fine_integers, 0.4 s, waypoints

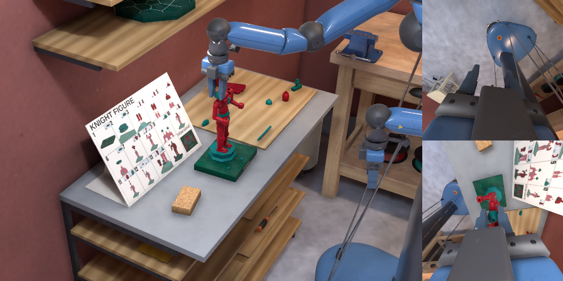R 645 79 1161, 1 1 -100, 95 -31 1, 25. L 133 216 997, -7 0 -100, 0 -100 0, 58. Base. Camera 356 1778 2170, 15 -81 -57, -98 -18 1
64459,7896,116150,25390,18478,173,2520,13340,21645,99729,31393,-44,-1051,5826,0,0,0

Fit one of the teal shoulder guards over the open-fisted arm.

64715,8002,115243,25425,18532,137,0,13382,21616,99722,31378,-46,-1102,5826,-21,-3,2
